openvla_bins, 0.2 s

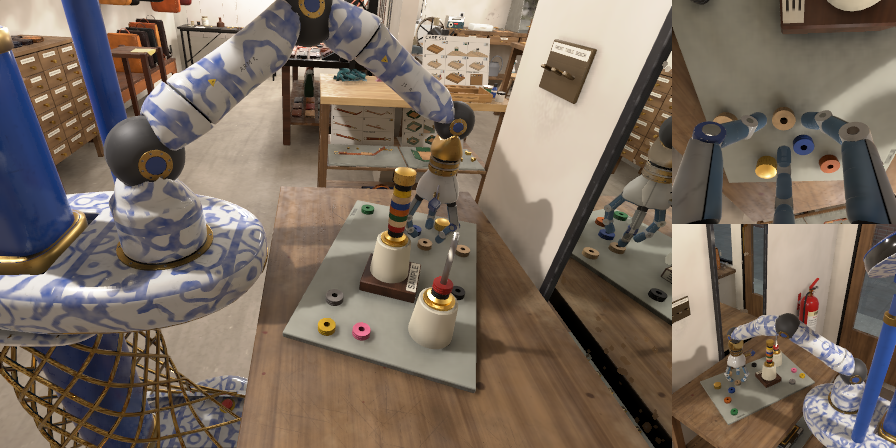R 207 15 855, -6 83 55, -66 -45 60, 46, tips 0 -31 146, 27 15 146, -27 15 147. Base. Camera 1382, 6 -84 -54

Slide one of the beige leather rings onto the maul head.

128 137 133 128 128 128 82 128 128 128 128 128 128 128 128 128 128 128 128
